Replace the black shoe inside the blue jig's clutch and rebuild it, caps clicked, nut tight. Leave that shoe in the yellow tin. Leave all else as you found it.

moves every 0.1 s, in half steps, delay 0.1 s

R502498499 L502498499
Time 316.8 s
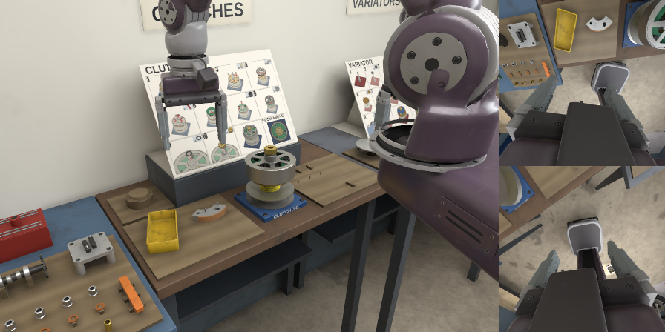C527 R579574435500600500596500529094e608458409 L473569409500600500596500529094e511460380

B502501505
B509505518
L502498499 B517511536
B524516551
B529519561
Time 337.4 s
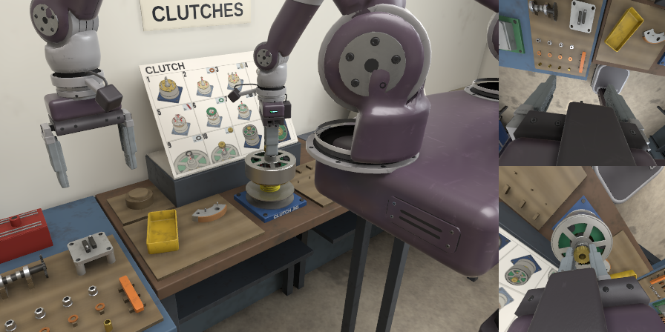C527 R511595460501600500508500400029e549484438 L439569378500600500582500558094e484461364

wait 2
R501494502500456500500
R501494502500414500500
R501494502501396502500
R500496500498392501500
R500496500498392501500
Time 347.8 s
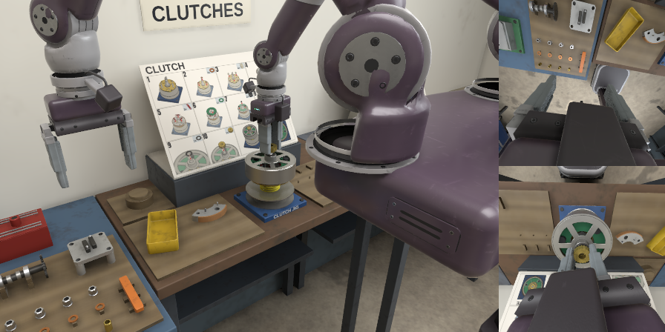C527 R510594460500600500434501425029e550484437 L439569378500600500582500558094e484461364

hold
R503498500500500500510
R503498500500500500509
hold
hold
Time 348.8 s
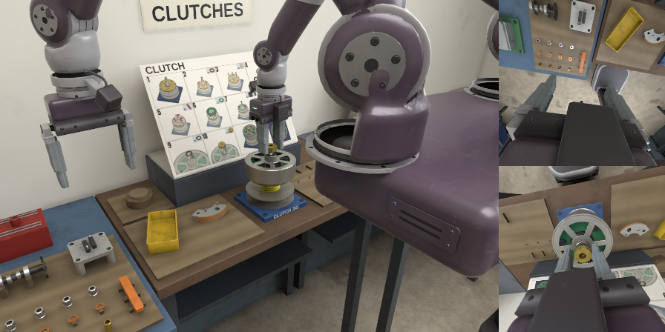C527 R510594460501600500415501448038e550484437 L439569378500600500582500558094e484461364

R503498500500606500500
R503498500500606500500
R503498500502606499500
R503498498502606499500
R502498499500606500500
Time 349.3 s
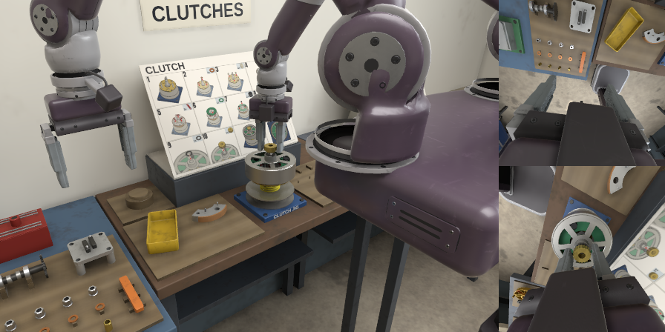C527 R510594460500600500414501551038e550484437 L439569378500600500582500558094e484461364

R503498500500606500500
R503498500502604499500
R503498500502604499500
R502498499501606502500
R503498498501608502500
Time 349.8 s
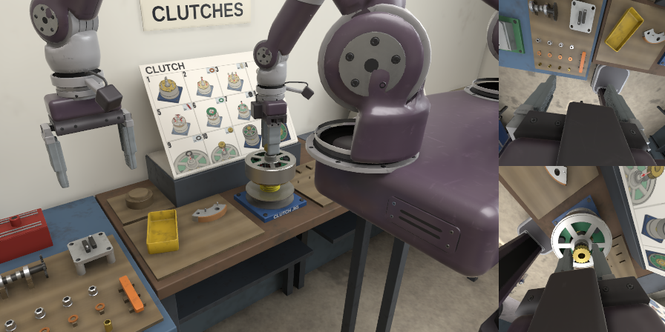C527 R510594460500600500484500599038e550484437 L439569378500600500582500558094e484461364

R504498499500606500500
R503500500500606500500
R503500500500606500500
R502498499500604500500
R502498499500606500500
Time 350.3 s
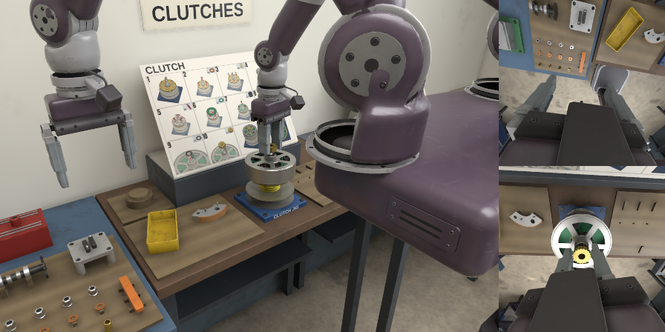C527 R510594460500600500574500568038e550484437 L439569378500600500582500558094e484461364

R503498500500598500462
R504496499500562500500
hold
hold
hold
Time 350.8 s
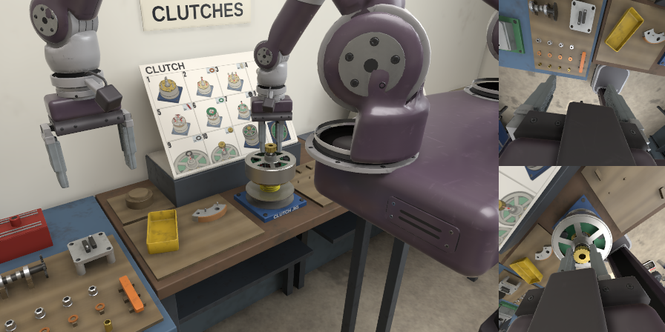C527 R510594460500600500600500507030e550484437 L438569378500600500582500558094e484461364

hold
hold
R503494500500458500500
R502494499500416500500
R504494499500398500500
R504494499500398500500
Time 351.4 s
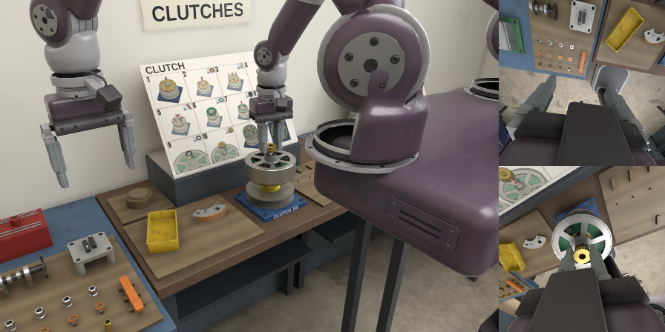C527 R510594460500600500584500554030e550484437 L438569378500600500582500558094e484461363

R504494499500396500500
R504496499498398501500
R504496499498396501500
R504496499500396500500
R504496499500398500500
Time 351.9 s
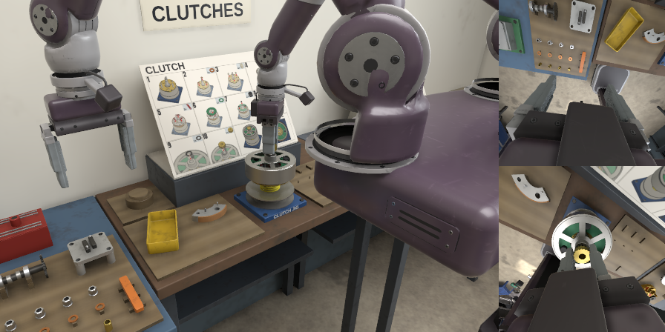C527 R510594460499600500505500600030e550484437 L438569378500600500582500558094e484461363

R506496501499398498500
R506496501499396498500
R506496501500396500500
R504496502500398500500
R504496502500396500500
